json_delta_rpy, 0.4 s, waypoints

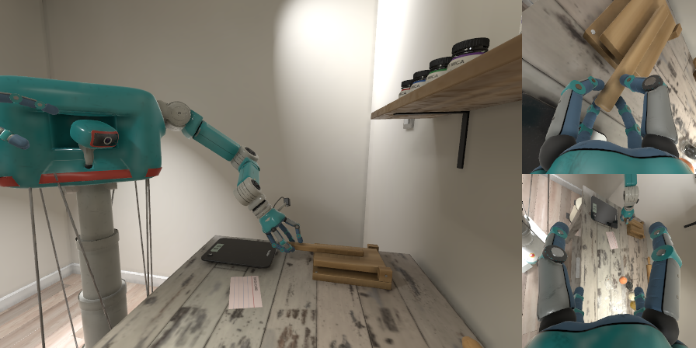R 437 -62 1270, -15 79 -59, 98 21 4, 126, tips 0 -73 123, 72 0 123, 0 72 123, -72 0 123. L 441 514 957, 48 46 -75, 52 54 66, 34, tips 0 29 123, 18 0 123, 0 -18 124, -19 0 124. Camera 983 69 1273, -84 52 -14, 52 85 0

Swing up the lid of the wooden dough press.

{"right": {"position": {"x": -0.3, "y": -0.1, "z": 0.1}}, "left": {"position": {"x": 4.6, "y": 4.6, "z": 32.2}, "rotation": {"roll": -0.7, "pitch": 0.2, "yaw": 0.0}, "grip": 0.15, "thumb": {"thumb_x": 0.0, "thumb_y": -6.5, "thumb_z": -1.5}, "index": {"index_x": -11.1, "index_y": 0.0, "index_z": -4.8}, "middle": {"middle_x": 0.0, "middle_y": 12.0, "middle_z": -4.7}, "ring": {"ring_x": 11.9, "ring_y": 0.0, "ring_z": -5.0}}}
